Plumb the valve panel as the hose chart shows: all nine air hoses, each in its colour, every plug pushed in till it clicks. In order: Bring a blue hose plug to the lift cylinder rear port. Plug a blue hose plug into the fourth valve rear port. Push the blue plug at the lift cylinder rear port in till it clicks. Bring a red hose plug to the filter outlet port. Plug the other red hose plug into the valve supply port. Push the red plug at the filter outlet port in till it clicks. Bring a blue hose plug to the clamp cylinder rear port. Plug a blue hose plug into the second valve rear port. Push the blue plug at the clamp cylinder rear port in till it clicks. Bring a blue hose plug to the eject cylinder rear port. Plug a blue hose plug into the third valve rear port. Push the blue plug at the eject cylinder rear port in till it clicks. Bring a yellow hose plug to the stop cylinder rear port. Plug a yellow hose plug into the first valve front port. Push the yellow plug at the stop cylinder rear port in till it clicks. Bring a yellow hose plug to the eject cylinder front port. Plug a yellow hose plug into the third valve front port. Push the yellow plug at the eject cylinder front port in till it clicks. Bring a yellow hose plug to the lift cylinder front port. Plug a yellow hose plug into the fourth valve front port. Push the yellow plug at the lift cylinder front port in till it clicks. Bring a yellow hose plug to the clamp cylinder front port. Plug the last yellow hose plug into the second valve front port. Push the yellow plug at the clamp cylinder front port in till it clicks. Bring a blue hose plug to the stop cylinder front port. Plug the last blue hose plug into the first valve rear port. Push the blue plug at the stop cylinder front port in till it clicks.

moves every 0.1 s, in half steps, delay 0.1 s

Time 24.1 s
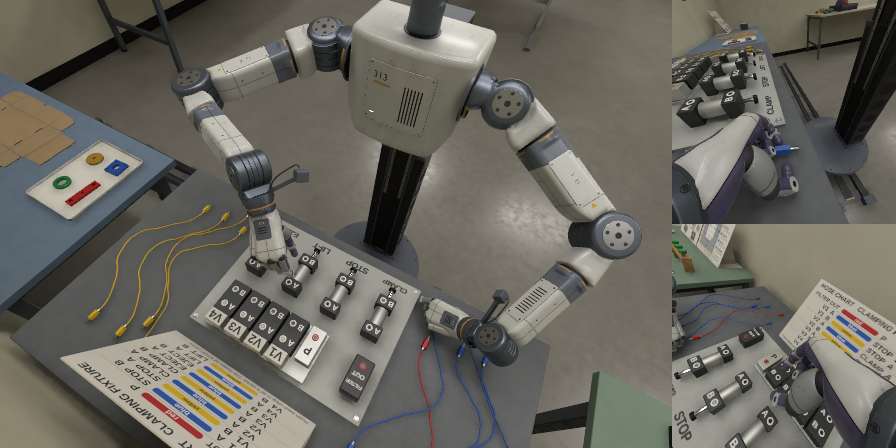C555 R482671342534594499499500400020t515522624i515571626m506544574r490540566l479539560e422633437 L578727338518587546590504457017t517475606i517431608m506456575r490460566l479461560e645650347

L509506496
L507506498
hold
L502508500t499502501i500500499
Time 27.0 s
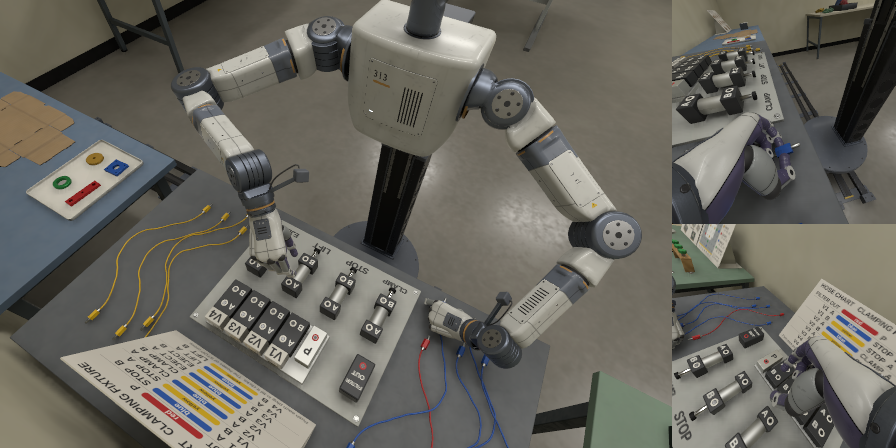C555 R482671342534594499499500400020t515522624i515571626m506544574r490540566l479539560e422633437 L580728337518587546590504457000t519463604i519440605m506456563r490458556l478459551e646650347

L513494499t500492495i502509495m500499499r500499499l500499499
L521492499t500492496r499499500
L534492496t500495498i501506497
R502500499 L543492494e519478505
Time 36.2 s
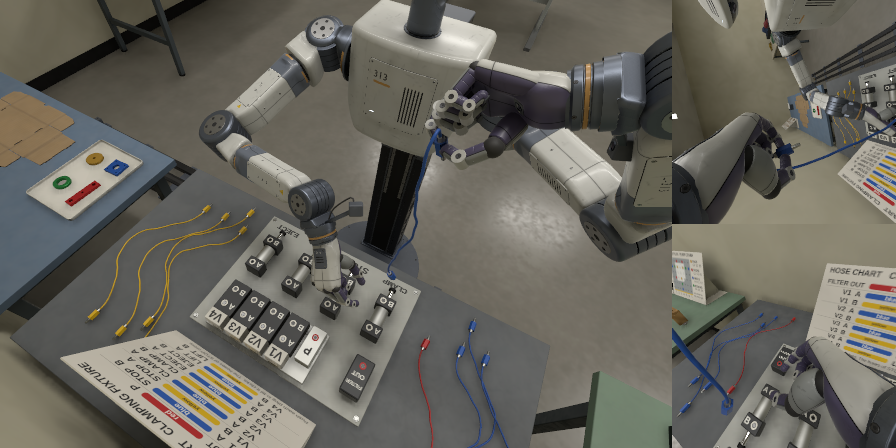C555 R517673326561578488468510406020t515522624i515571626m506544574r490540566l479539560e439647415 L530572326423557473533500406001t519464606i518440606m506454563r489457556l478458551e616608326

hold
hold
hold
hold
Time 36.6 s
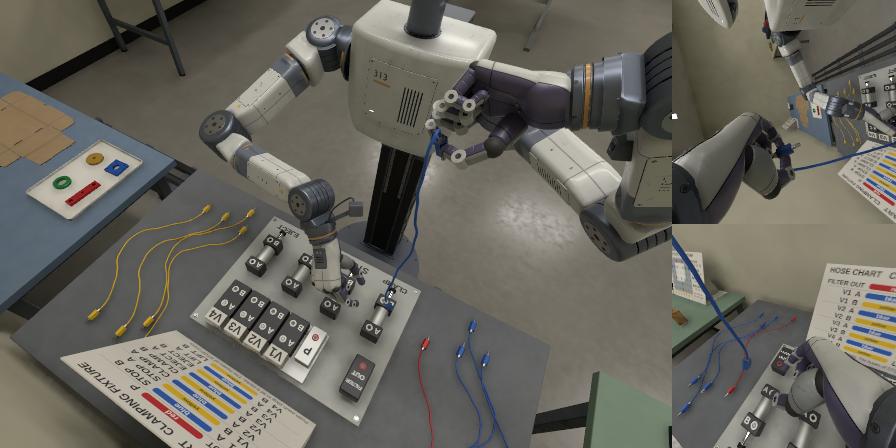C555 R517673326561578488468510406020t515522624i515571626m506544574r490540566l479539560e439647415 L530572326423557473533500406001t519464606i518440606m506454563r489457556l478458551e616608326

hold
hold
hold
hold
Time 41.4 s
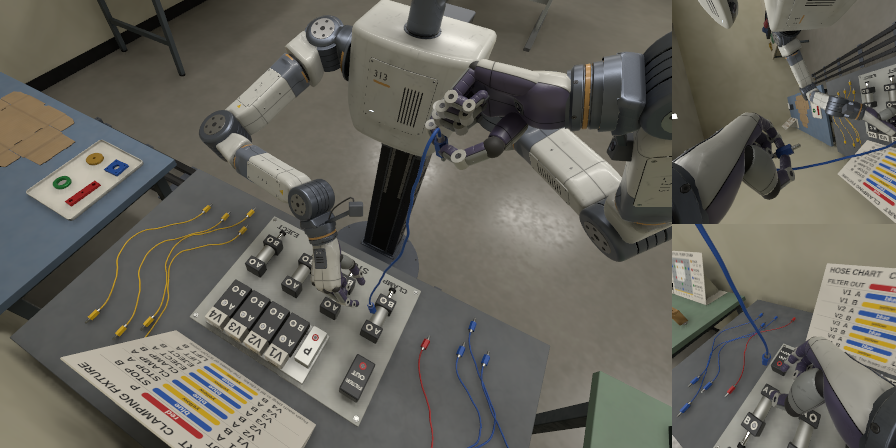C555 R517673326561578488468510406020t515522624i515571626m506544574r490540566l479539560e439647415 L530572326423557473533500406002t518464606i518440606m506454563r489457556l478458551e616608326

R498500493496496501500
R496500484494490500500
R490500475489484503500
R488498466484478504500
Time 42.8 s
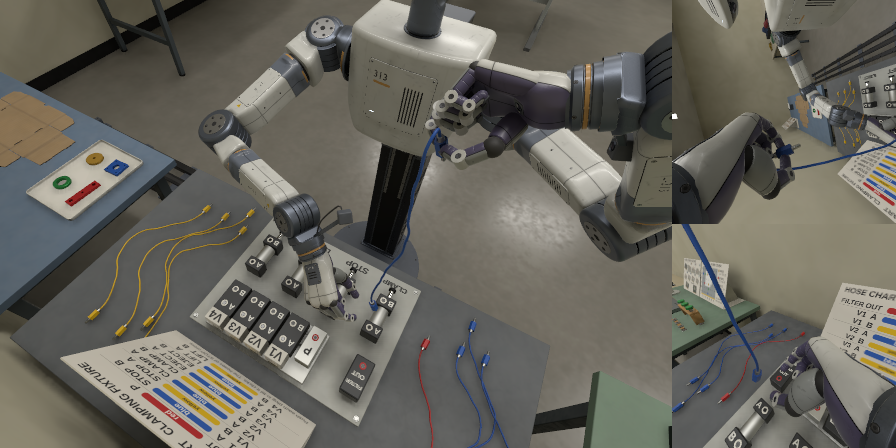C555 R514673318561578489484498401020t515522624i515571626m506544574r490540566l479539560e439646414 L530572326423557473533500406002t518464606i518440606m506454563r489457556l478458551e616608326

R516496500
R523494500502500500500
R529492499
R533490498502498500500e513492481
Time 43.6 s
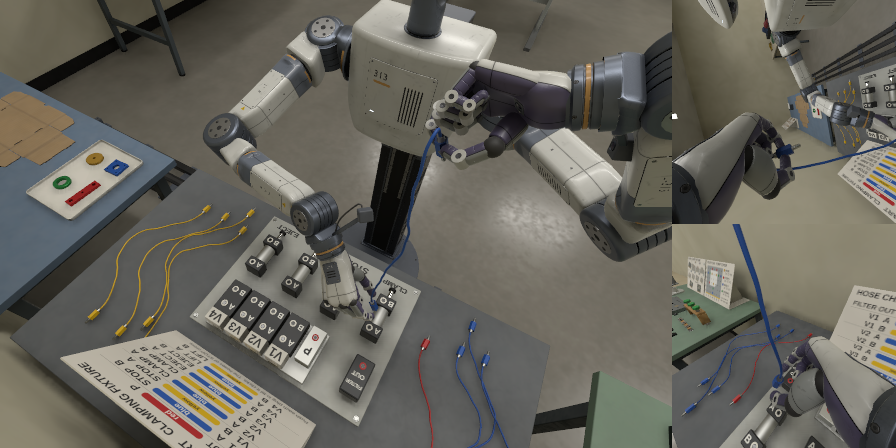C555 R523670318561579490485499401020t515522624i515571626m506544574r490540566l479539560e443645409 L530571326423557473533500406002t518464606i518440606m506454563r489457556l478458551e616608326

hold
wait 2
R500500500502500500500t500506500i500494500 Lt502491495i502509495
R500502500502500499500 Lt502492496i502508496
R500500500502498499500i500494500
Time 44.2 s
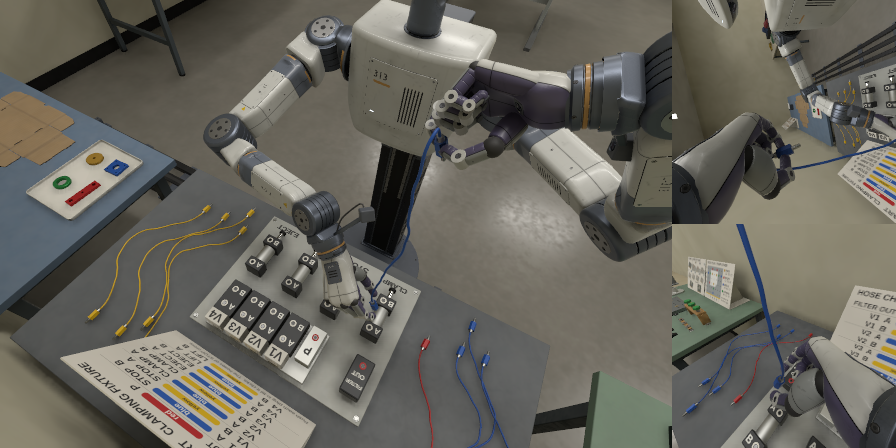C555 R524670318561579491485500401018t515524624i515570626m506544574r490540566l479539560e443645409 L530572326423557473533500406002t519464606i518440606m506454563r489457556l478458551e617608326

R500502500502498499500t500504500i500494500 Lt500493497i501507496
R500500498t500504500i500494500
R500500498502500499500t500504500i500494500
R500500500t500504500i501494500 Lt500494497
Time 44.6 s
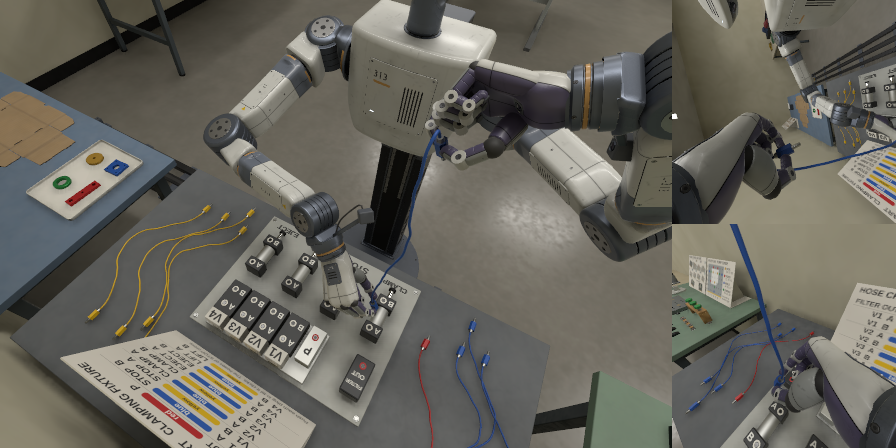C555 R524671318562578492486502401008t515530624i515562626m506543574r490540566l479539560e443645409 L530572326423557473533500406002t520464606i519440607m506454563r489457556l478458551e617608326

Rt500504500i501494500
Rt500505499i501493498
Rt502516494i503483492m500500498r500500498l500500498
Rt503527488i505474486m500500497r500500497 Li501506497
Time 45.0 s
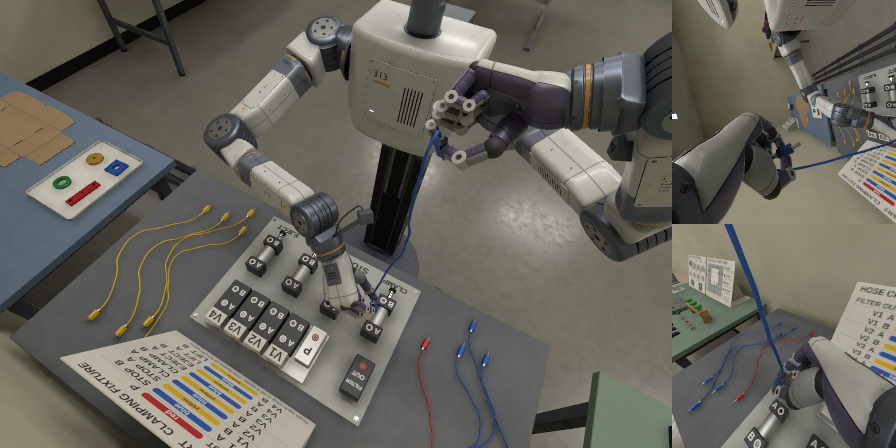C555 R524671318562578493486502401004t515532625i516557626m506543574r490540566l479539560e443644409 L530572326423557473533500406002t520464606i518440606m506454563r489457556l478458551e617608326

Rt504530486i506472485m500500497r500500497l501500497 L500502500
R491502502500498502500t504530487m500500497r500500497 L496510499500498500500
R479502503499496504500m500500497r500500497l501501497 L490522499500496500500e514508503
R459504506499492504500m500500497r500500497 L482544499500492500500
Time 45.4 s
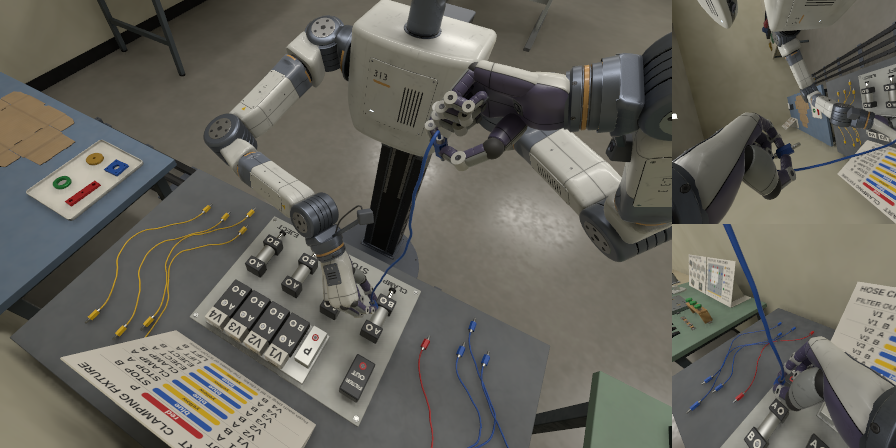C555 R523671318562578493486502401001t515534624i516556625m506544571r490540563l479539557e443644409 L530572326423557473533500406002t520464606i518440606m506454563r489457556l478458551e617608326

R444506510499490506500m500500497r500500497l500500498 L473562501500488500500
R429508513498488508500m500500497r500500497l500500498e464482534 L465578499500484498500
R417512516499486510500 L459590498500482498500
R411512517499486510500m500500497r499501498l500501498 L459596498500482500500
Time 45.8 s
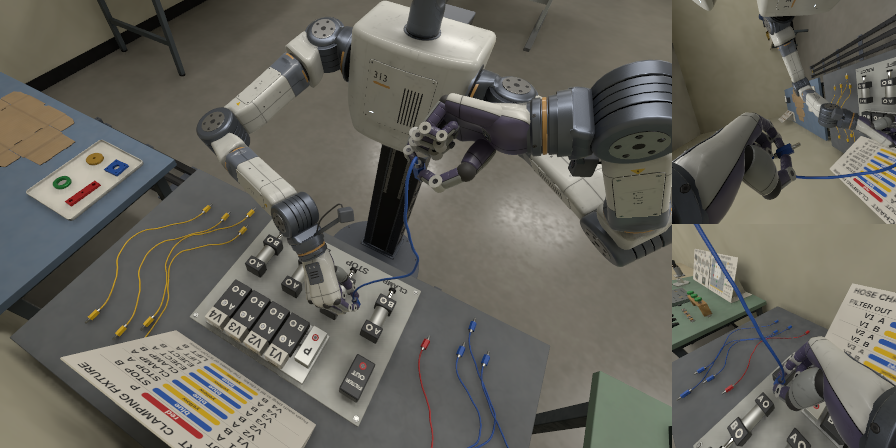C555 R513672320559581496493501400002t515534624i516556625m506544567r491540559l479540554e438643414 L525584325426558466541500409002t520464606i518440606m506454563r489457556l478458551e621614327

R411512517499486510500 L459600500502480500500t500492497i501508496
R414512515498486510500 L459596500502480500500t500493497i501507496
R413512517498484510500m500501498r500501499l500501499 L459596500500482500500t500491496i502509495
R411512517499484510500 L457596499500482498500t500492497i501508496e503530505
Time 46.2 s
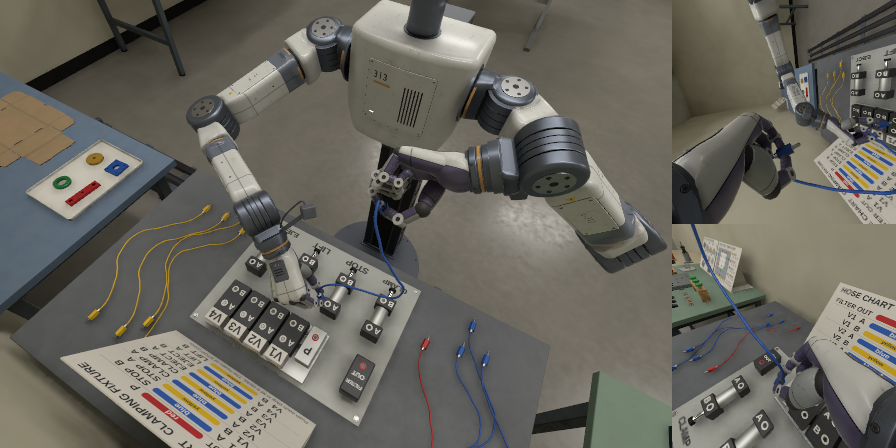C555 R494675323553585501503500400002t515534624i516556625m506544564r490541557l479541552e431641422 L517604325431558457553500415002t519464606i518440606m506454563r489457556l478458551e624623328

R411512517499484510500 L457598499500482498500t500494498i501506497e499528504
R413512517499486510500r500502499 L457598497500480500500t500492497i501508496
R413514517498486510500 L459598498500482500500t500490495i502509495
R413512517498484510500 L457596499500480500500t500489494i502511494
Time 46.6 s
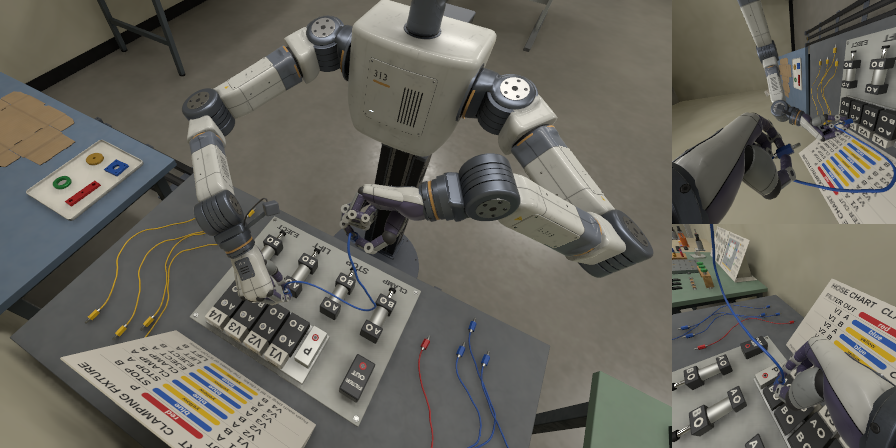C555 R476677327547588506513499401002t515534624i516556625m506545563r490542556l478542551e428641428 L508624324438559448564500423002t519464606i518440606m506454563r489457556l478458551e624630329

R411514517499484510500 L457596499500480500500t501487493i503512493
R413512517499486510500e491490510 L457594499500482500500t501486493i503514492
R413512517498486510500 L459596498500482500500t501485492i502515491
R420516515498486510500 L463586499500482500500
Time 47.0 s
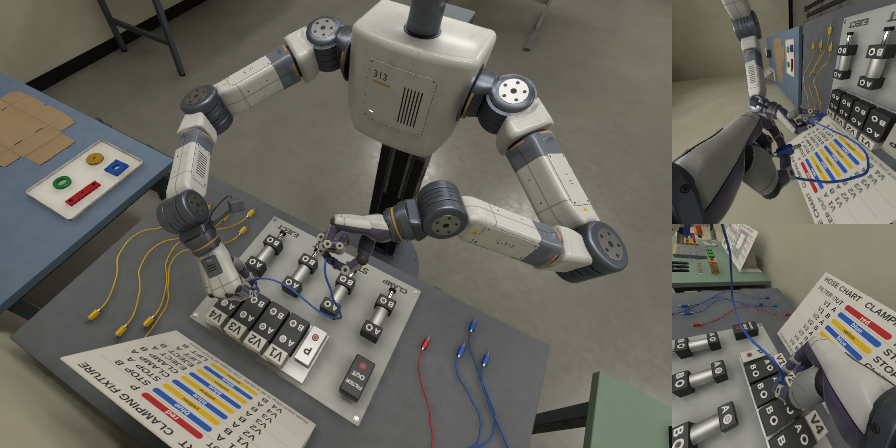C555 R458680331540591509524499403002t515534624i516556625m506545563r490543556l478542551e426640431 L500644323446559441574500433001t519463606i520440607m506454563r489457556l478458551e619639329

R431522513498488508500 L469572500500486500500t502485492
R444530510500492506500 L478552498500490500500
R454538509500494506500 L486534498500492500500t502487493i501513492
R467546506 L492516498t501492496i500509495m500500499
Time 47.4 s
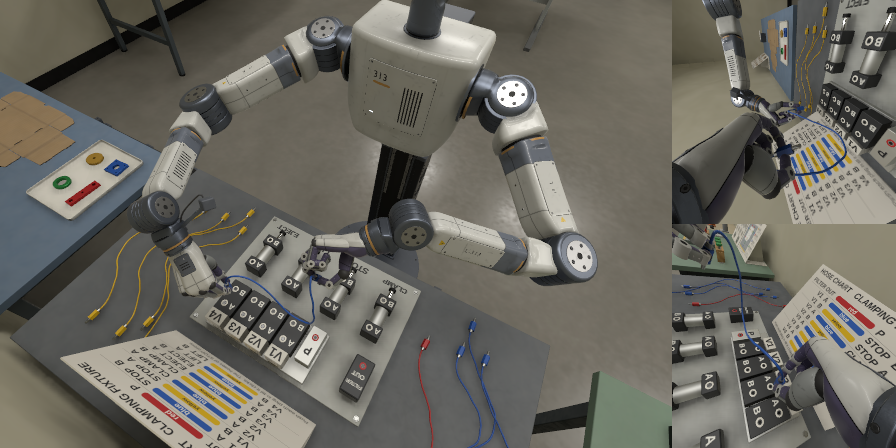C555 R443684334534593511532500405002t515534624i516556625m506545563r490543556l478542551e426641431 L493659323452560436580500440001t519463606i520441606m506454563r489457556l478458551e613648331

R476550504 Lt501494498i500507497
R483548504t505530486
R485540502
R489528501 Lt500493497m500500501
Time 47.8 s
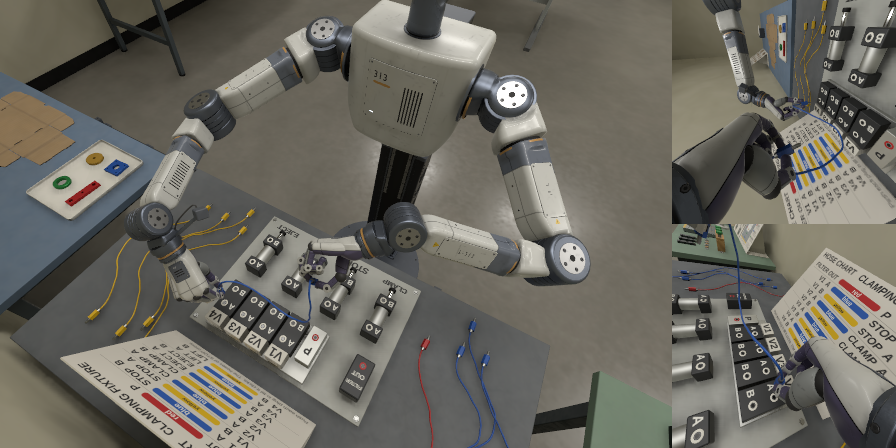C555 R437694335532594512533500406002t515534624i516556625m506545563r490543556l478542551e428644430 L492661323453560435581500442002t519464607i519440607m506454562r489457556l478458551e612650332

R493520502
hold
hold
hold
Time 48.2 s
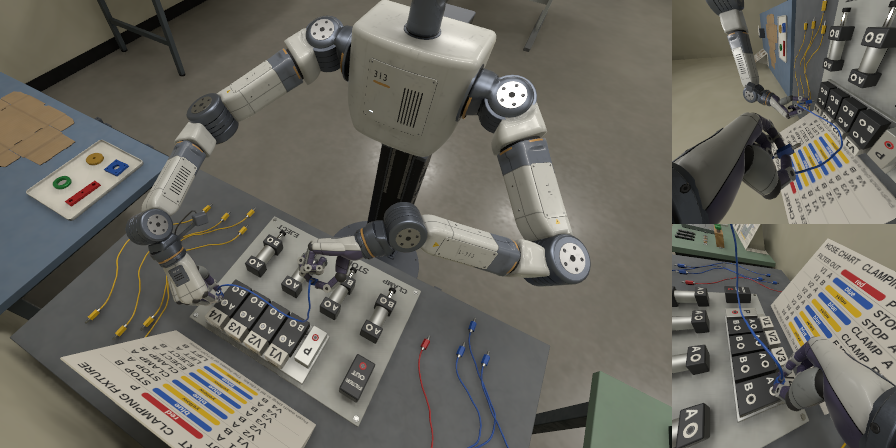C555 R435699335532594512533500406002t515534624i516556625m506545563r490543556l478542551e428646430 L492661323453560435581500442002t519464607i519440607m506454563r489457556l478458551e612650332

hold
R500508500498500500500
R500514500496500499500
R500520500497500497500e502504500
R500518500
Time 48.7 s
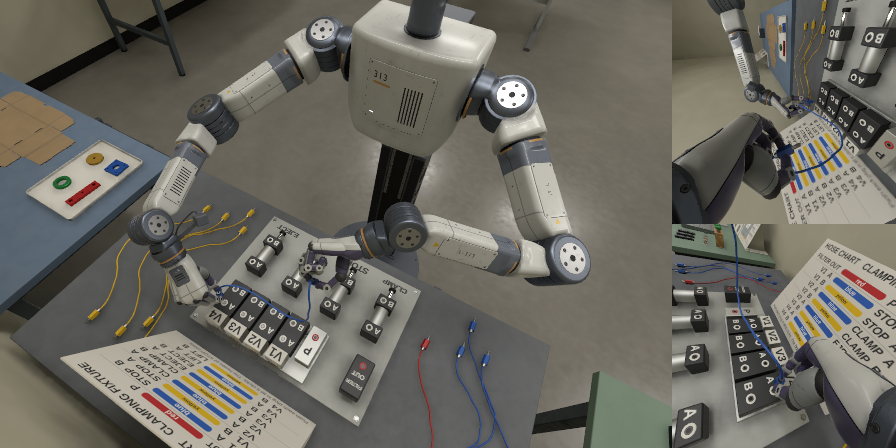C555 R435700335532594510533499406002t515534624i516556625m506545563r490543556l478542551e429647430 L492661323453560435581500442002t519464607i519440607m506454563r489457556l478458551e612650331

R498518500498500500500
R500516500t506529487i506472486
R500514500
R500512500
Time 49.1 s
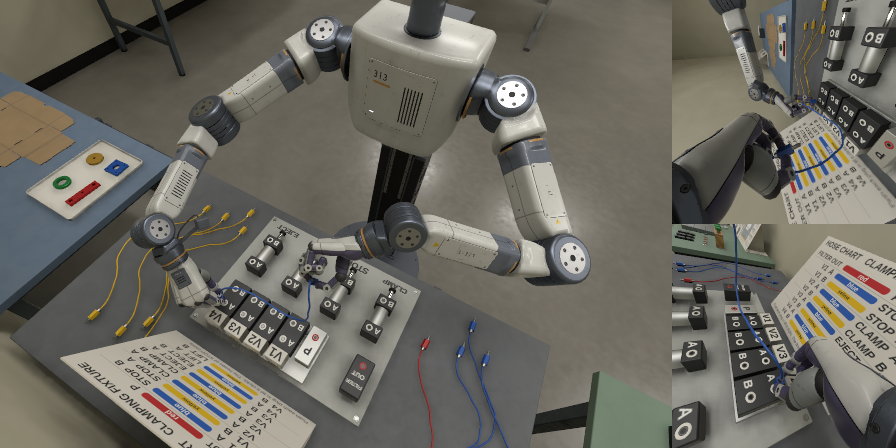C555 R435704335533594509533497406002t515534624i516556625m506545563r490543556l478542551e429648430 L492661323453560435581500442002t519464607i519440607m506454563r489457556l478458551e612650332

R500512500
R500512500
R500514502
R500518502
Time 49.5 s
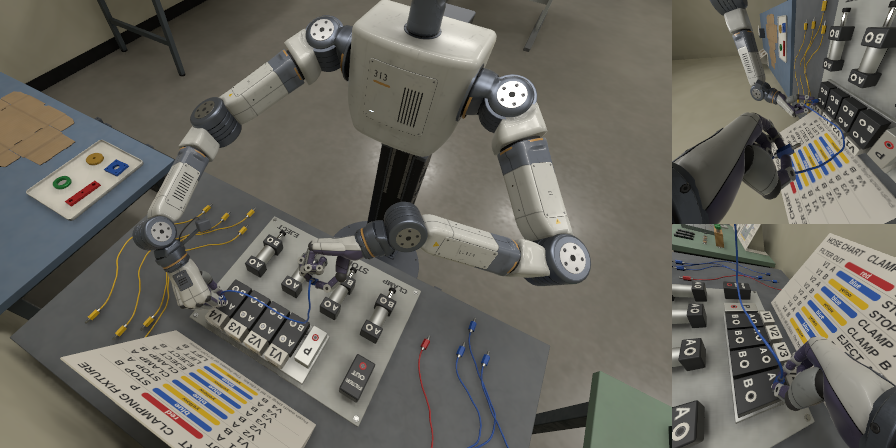C555 R435705335533594509533497406002t517534624i516556625m506545563r490543556l478542551e430649430 L492661323453560435581500442002t519464607i519440607m506454563r489457556l478458551e612650332

R497520503t502528487
R497522503
hold
R499516504
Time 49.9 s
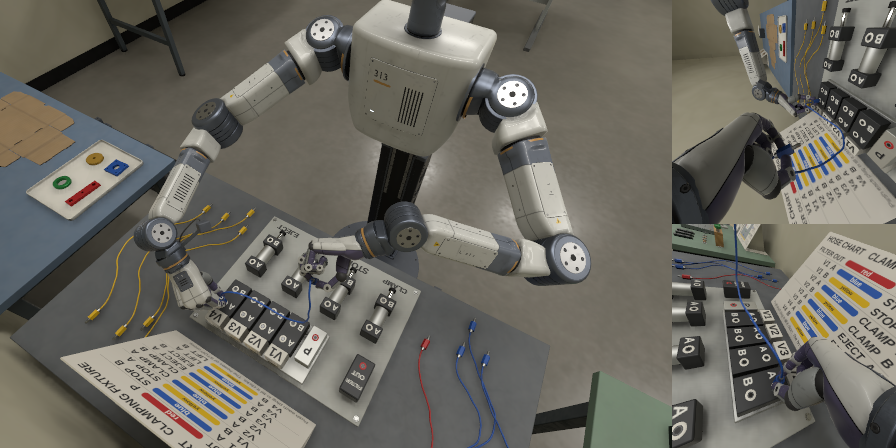C555 R435707335533594508533497406001t518535623i516557625m506545563r490543556l478542551e431650429 L492661323453560435581500442002t519464607i519440607m506454563r489457556l478458551e612650332

R499516504
hold
Rt500528488
hold
hold
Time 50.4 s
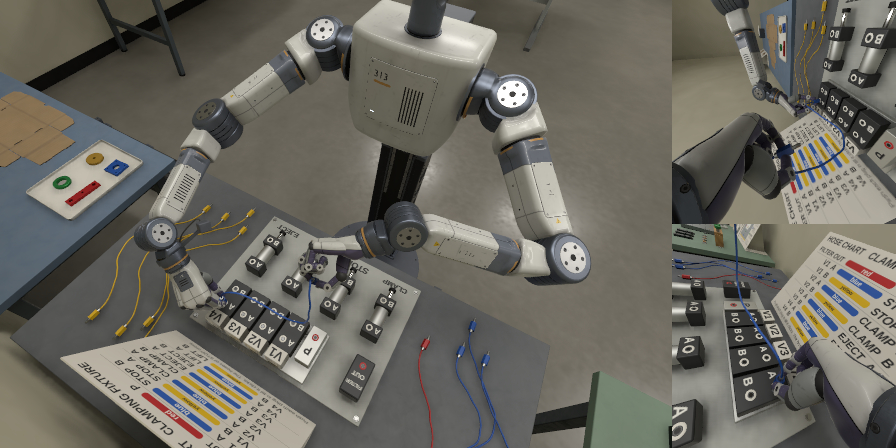C555 R435707335533594508533497406001t518535623i516557625m506545563r490543556l478542551e431650429 L493661323453560435581500442002t519464607i519440607m506454563r489457556l478458551e612650332

R499522504
R497528505
R496532507
R498536508
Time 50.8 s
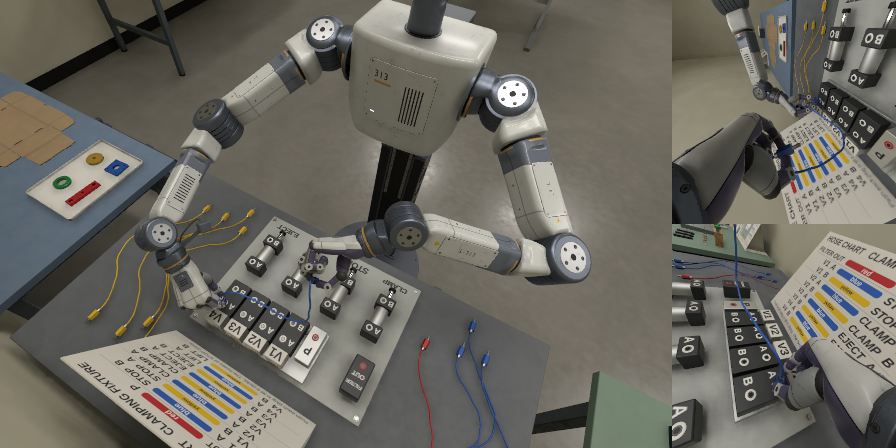C555 R435707335534594508533496406001t518535623i516557625m506545563r490543556l478542551e431650429 L493661323453559435581500442002t519464607i519440607m506454563r489457556l478458551e612650332

R498540508t501528488i506470485
R497538505
hold
R499534506
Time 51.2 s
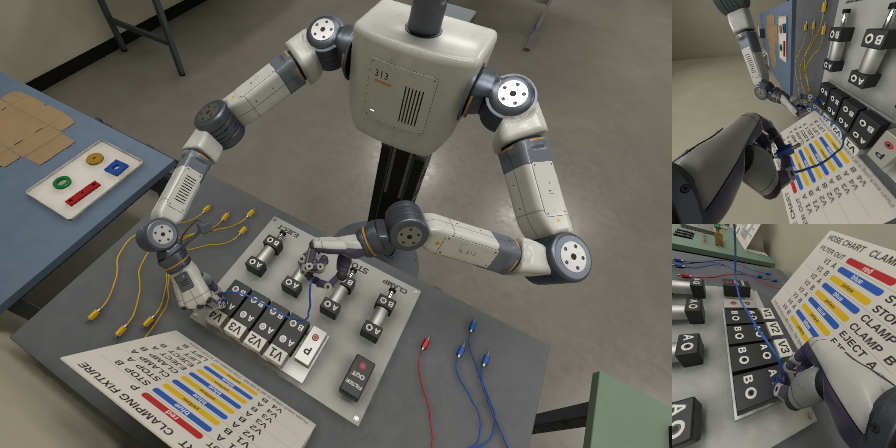C555 R435709335534594507533495406001t518535623i516557625m506545563r490543556l478542551e431651429 L493660323453559435581500442002t519464607i519440607m506454563r489457556l478458551e612650332

R499526504 L495504495
R501516502
R501514502
hold
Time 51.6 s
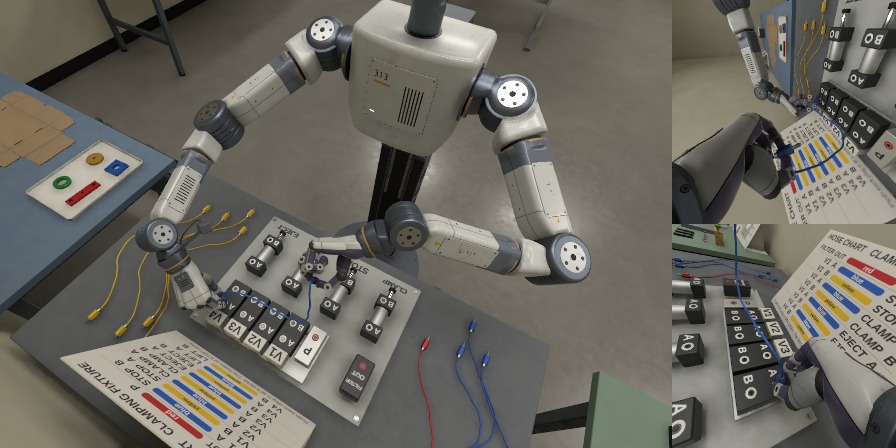C555 R435709335533594508533496406002t518535623i516557625m506545563r490543556l478542551e431651429 L493661323453560435581500442002t519464607i519440607m506454563r489457556l478458551e612650332

hold
R500510502t501524490i505475488
R500504502t500510497i502489496 Lt501490495i502509495
Rt500499500i500501500 Lt501489494i502510494
R500504502t500497500i500503500 L498502500
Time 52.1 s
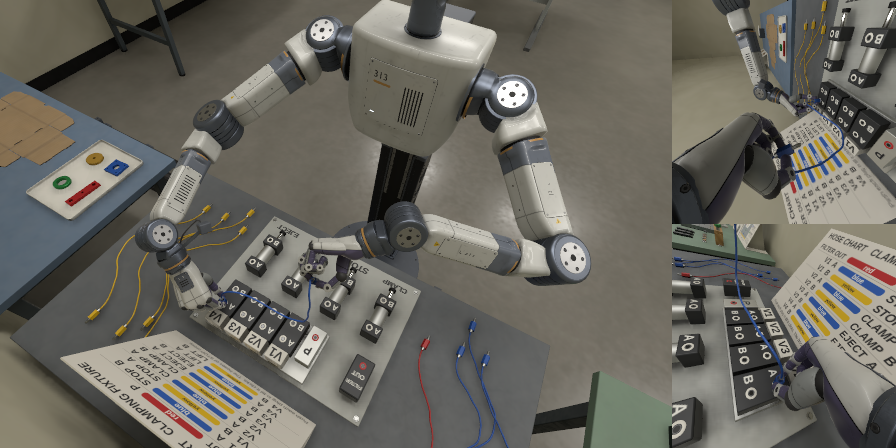C555 R435708335533594509533497406003t518534624i516557626m506545563r490543556l478542551e431650429 L492661323453560435581500442002t519464606i519440607m506454563r489457556l478458551e612650332

R498502501t500496500i499504500 L493510504498500501500
R492496498t499487500i499514499m500499504r500499504l500500502 L485522509495498503500
R485484494t498491500i499515499l500499503 L474538514490494506500
R479474493i500509500m500499508r500498507l501498506 L464552522485492509500
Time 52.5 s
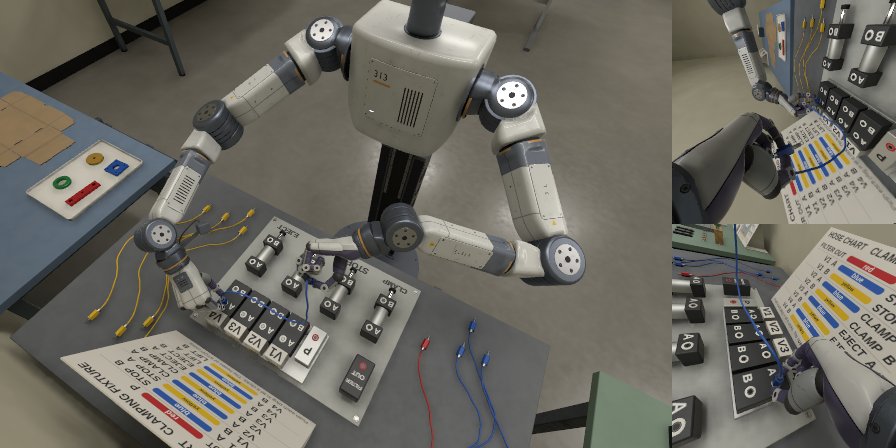C555 R434708335533594509533497406016t517525624i515567625m506544565r490542558l478541552e431650429 L490663324453557433582500443001t519464606i520440607m506454563r489457556l478458551e611651332

R479460493t499499500i500501500m500500506 L456566534481490512500t501488494i501512493
R482444489500498500500t499500501m500500506r500501503l500500503 L453574548476488514500
R492434483502492500500r500500502l500500502 L455572557476488514500t502486493i503513492
R504436476502486500500r500500502 L458566559476490514500t502484491i504515491
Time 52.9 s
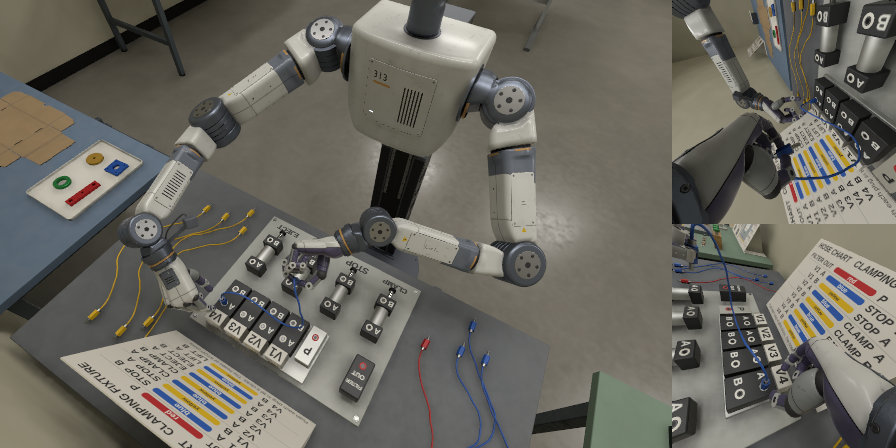C555 R430699333533594509534497406021t516522624i515572625m507544573r490542564l478540558e430646427 L481677331454544422586499449001t519464606i518441607m506454563r489457556l478458551e604667341

R514446469502482500500r500499502 L467564556481492512500t502481489i504517489
R519460468503480503500m500500501l500500501 L477560550483492508500t502480487i505519487
R519474474503482503500 L486554540488494507500t501481488i504519488
R515486481502486500500 L490552532t501485492i503515491m500500499r500499499l500499499
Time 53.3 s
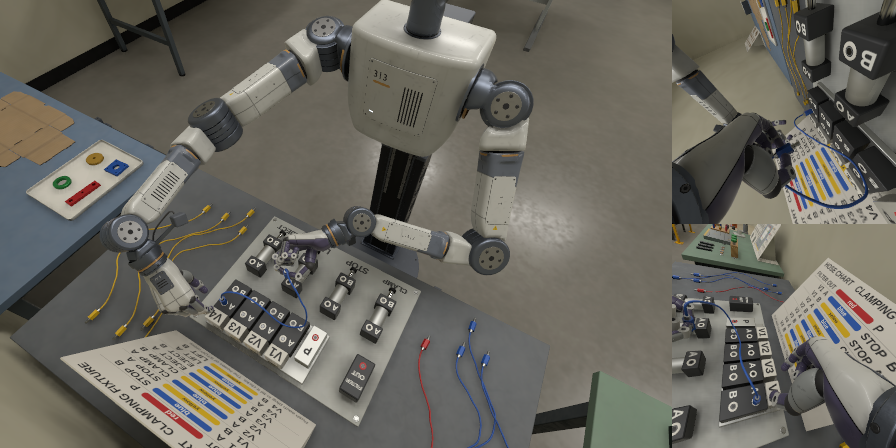C555 R433689327531594515546499411021t515522625i515572625m507544574r490541566l478540559e434639416 L475688341457530415589500454000t520463605i518441606m506454563r489457556l478458551e597684358

R508494492 L494546525495498503500t500489495i502511494m500500498
R503498497 L495538519t500491496i501510495m500500499
L497526514498500501500i502510494
L498518510
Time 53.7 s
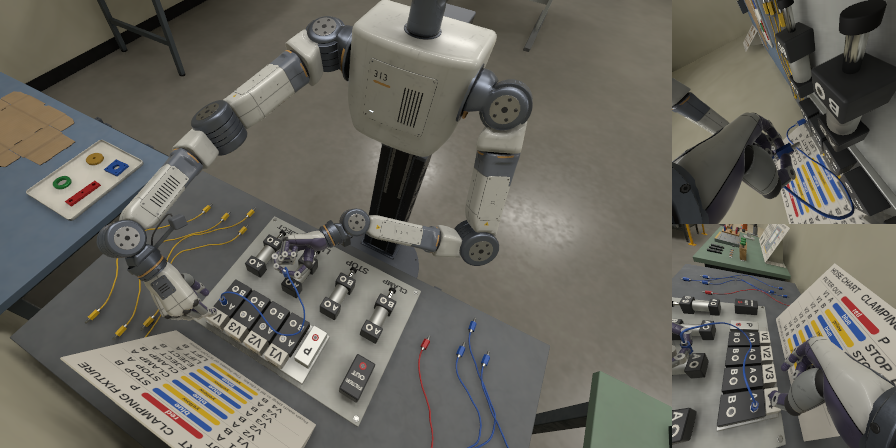C555 R434687326530594517549500413021t515522625i515572625m507544574r490541566l478540559e438637410 L474697346457526414590500456001t520463606i518440607m506454561r490456555l478457550e597691368

hold
hold
hold
hold
L500506500
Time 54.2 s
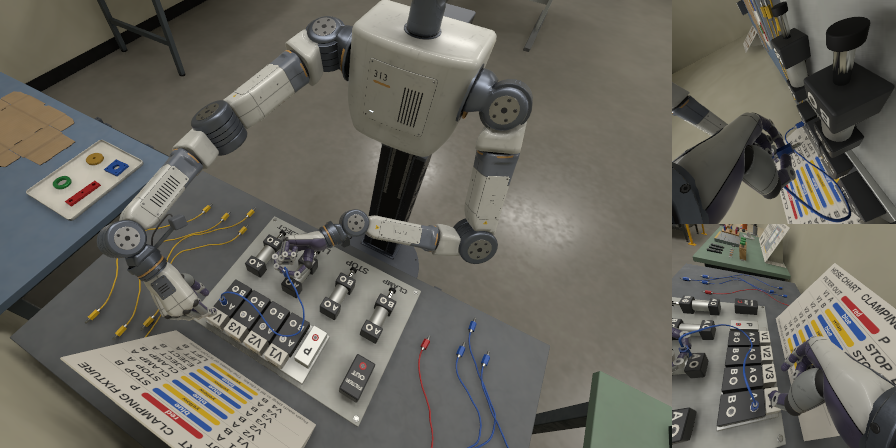C555 R434687326530594517549500413021t515522625i515572625m507544574r490541566l478540559e438637410 L474699347457526414590500455001t520464606i519440607m506454562r490456555l478457550e597692370

L502514499501500502500
L502518499
L502518499501500504500
L500518498501498504500
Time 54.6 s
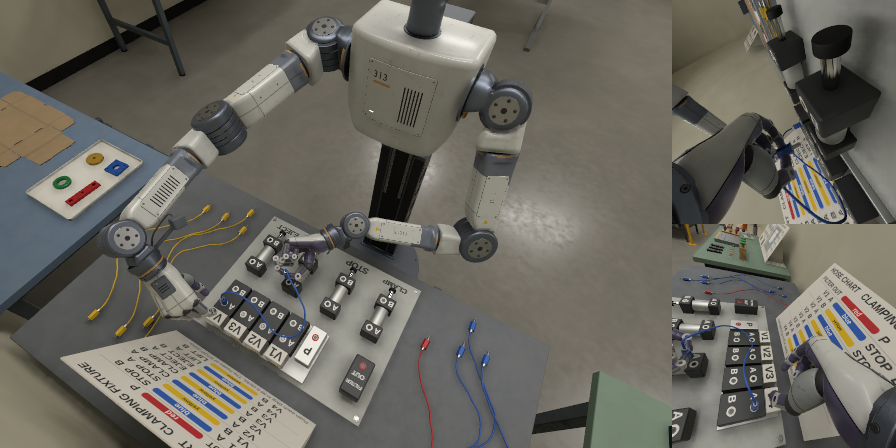C555 R434687326530594517549500413021t515522625i515572625m507544574r490541566l478540559e438637410 L474701347457526414589501455001t520464606i519440607m506454562r490456555l478457550e598693371

L502518500
L500514500501500502500
L500516500
L500514498500500500500
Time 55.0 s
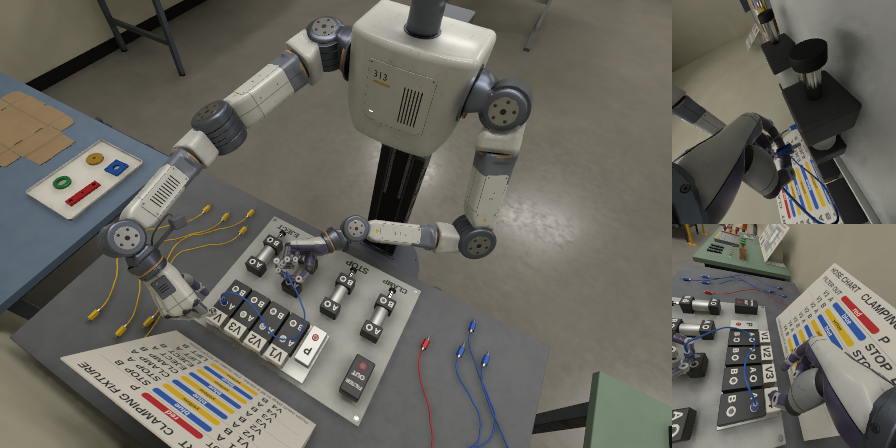C555 R434687326530594517549500413021t515522625i515572625m507544574r490541566l478540559e438637410 L474705347457526414590504456001t520464606i519440607m506454562r490456555l478457550e598694375

L500512500
L502512500
L503512503
L503514503t501489494i501512493m500500501r500500501l501501501
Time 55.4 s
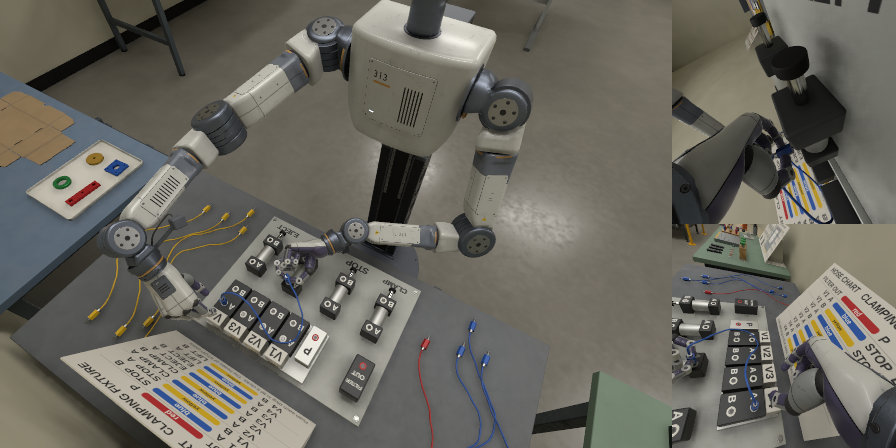C555 R434687326530594517549500413021t515522625i515572625m507544574r490541566l478540559e438637410 L474707347457526414590504456001t519464606i519440607m506454562r490456555l478457550e599695376

L502516500t502486493i502514492
L500518500t502484491i503515491
L500520498t503482489i504517489
Lt503480488i504519487
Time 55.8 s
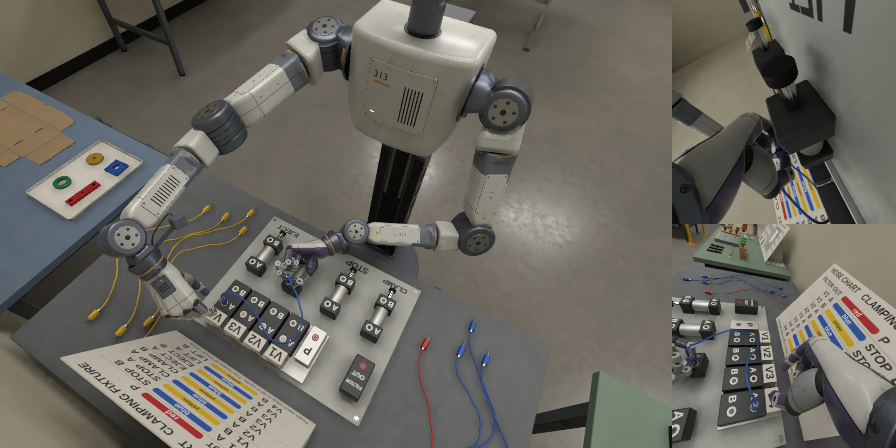C555 R434687326530594517549500413021t515522625i515572625m507544574r490541566l478540559e438637410 L474709347456525414590504456001t518463606i519440607m506454562r490456556l478458551e599695378

Lt504478486i504521485
L502506500
L500500500
L500498500i505521486
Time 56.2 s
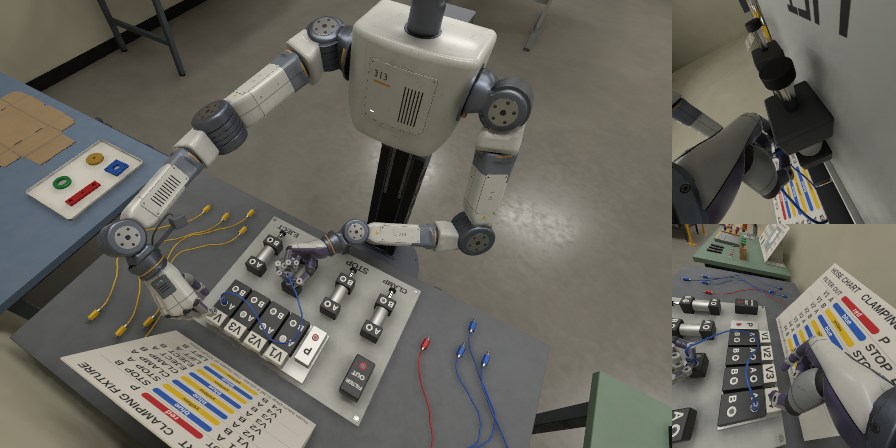C555 R434687326530594517549500413021t515522625i515572625m507544574r490541566l478540559e438637410 L475709347456526414590504456000t518463606i518440606m506454562r490456556l478458551e599695378

hold
hold
L500498500t502484491i503515491
L500496500t501494497i501506497
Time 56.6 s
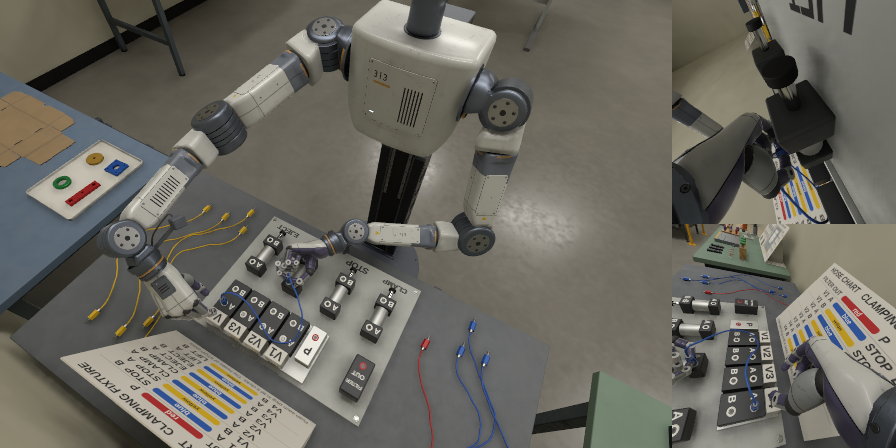C555 R434687326530594517549500413021t515522625i515572625m507544574r490541566l478540559e438637410 L475709347457526414590503456000t519463606i518441606m506454562r490456556l478458551e599695377

Lt500501500i500499500
Lt499503500i499498500
L503496505t499505500i499496500
R502500500500498500500 L505494512t499509501i499492500m500501505r500502503l500502504
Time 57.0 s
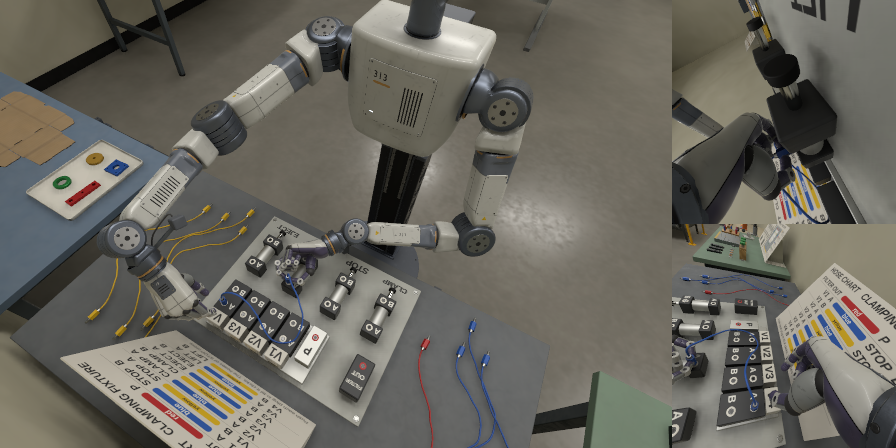C555 R434687326530594517549500413021t515522625i515572625m507544574r490541566l478540559e438637410 L475708347457526414590504456005t518466606i518438607m506454562r490456556l478458551e599695377

R509500504500496500500 L511494523t499509502m500501506r500501503l500501503
R523500508500492500500 L515490529t499506501i499496501m500500506r500501505l501502505e516500504
R539502518500486500500e481508524 L525482531500502498500t500502499i500499501m500500506r500501503l501500503e524496494
R554502524500480500500 L533474523502506499500t500501499m500501505r500500502l500500503
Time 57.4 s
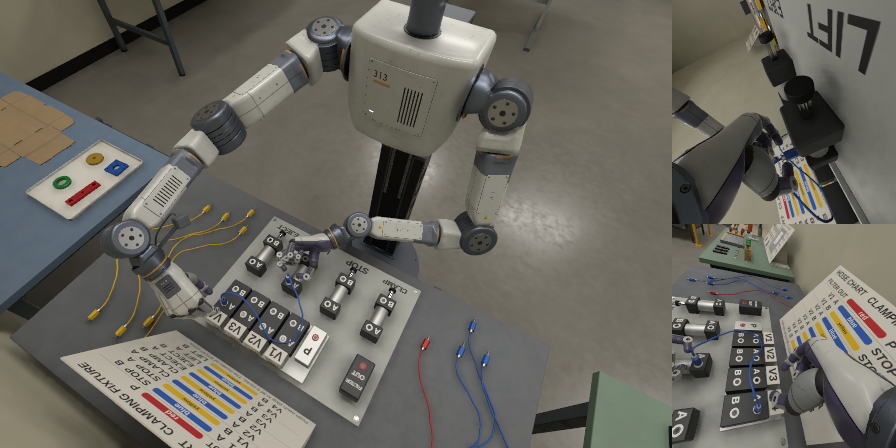C555 R437687327529594518553500415021t515522625i515572625m507544574r490541566l478540559e438637412 L477706352456526414590503456017t517475607i517431607m506455569r490458561l478460555e601695378

R573504531500472500500 L541464508505512497500m500501504r500502504l500500502
R584504534500468500500 L550452488508516494500
R590504537500466500500 L559442470508520492500r500501503l501500502
R588504537500468500500 L565438457511522490500
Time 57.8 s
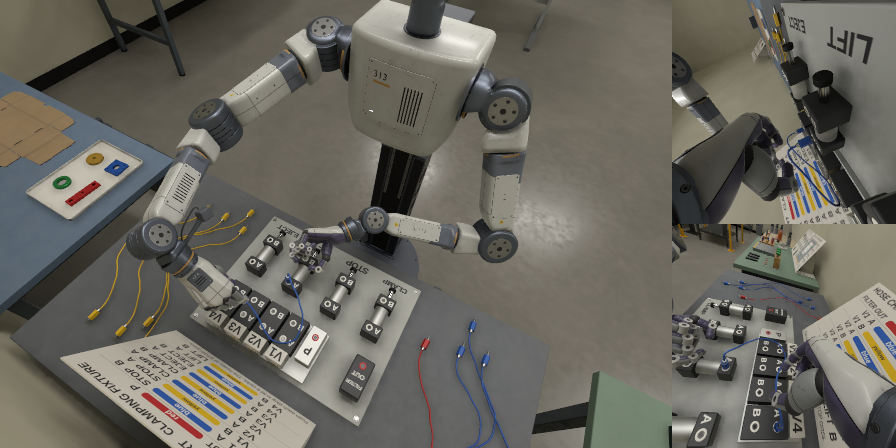C555 R452688333525594523569500427021t515522625i515572625m507544574r490540566l478540559e434640417 L486698353450531419585503448017t517475607i517431608m506456574r490460565l478460558e610691369

R582508535500470500500 L564442452514522487500l500500501
R572516533500474500500e501512504 L559450453518518484500
R555528528502480499500 L556466457521510481500
R539538524500486498500 L554478458524506477500
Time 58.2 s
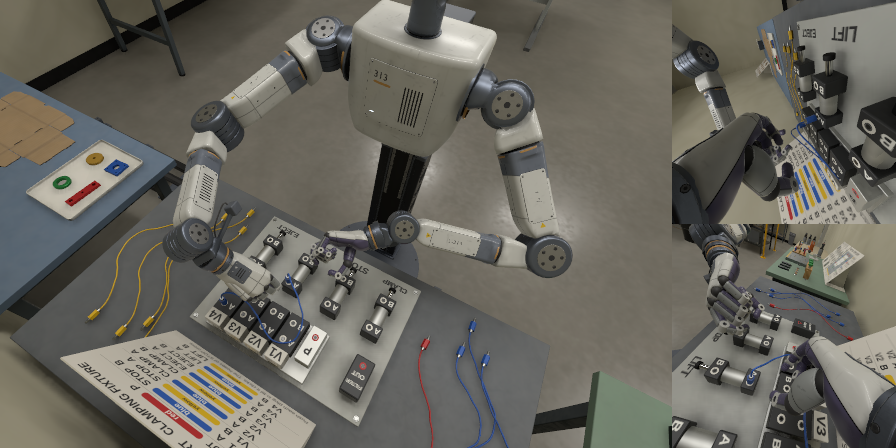C555 R466690340519594527581500441021t515522625i515572625m507544574r490541566l478540559e434644419 L497689345443541429578501438017t517475607i517431608m506456574r490460566l478460559e623670348

R526548519500492498500 L549490461527502474500
R516552518 L547496460530498472500
R512548518 L546500464530496472500
R511540521 L549500463530496472500
